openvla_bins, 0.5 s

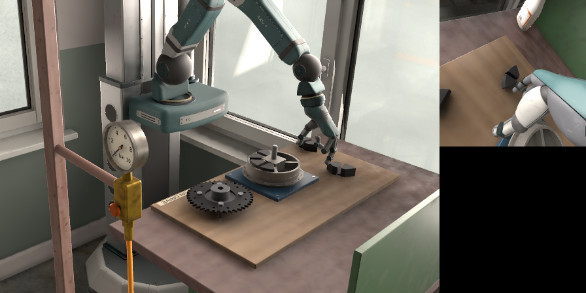R 264 12 1599, -29 78 55, 74 55 -39, 56, tips 15 -1 124, 15 95 125, 6 43 74. Base. Camera 705, 4 -92 -40

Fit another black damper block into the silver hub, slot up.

148 127 117 95 85 96 133 128 128 128 128 128 127 128 128 128 128 128 128
